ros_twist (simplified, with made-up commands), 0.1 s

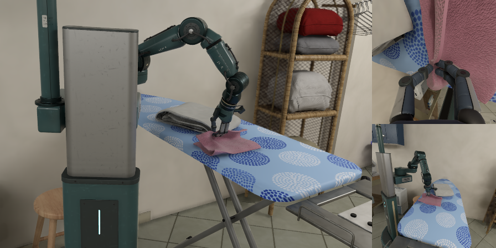R 176 -382 954, 37 21 -90, -78 -45 -43, 2, tips 0 -8 121, 10 9 122, -10 8 121. Camera -1167 -163 1385, 95 -8 -29, -6 -100 6

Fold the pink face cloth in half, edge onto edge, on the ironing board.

twist: {linear: {x: 0.010, y: 0.009, z: -0.040}, angular: {x: 0.10, y: -0.15, z: -0.01}}
gripper: {position: 0.000}
thumb: {thumb_x: 0.000, thumb_y: 0.000, thumb_z: 0.000}
index: {index_x: 0.000, index_y: 0.000, index_z: 0.000}
middle: {middle_x: 0.000, middle_y: 0.000, middle_z: 0.000}
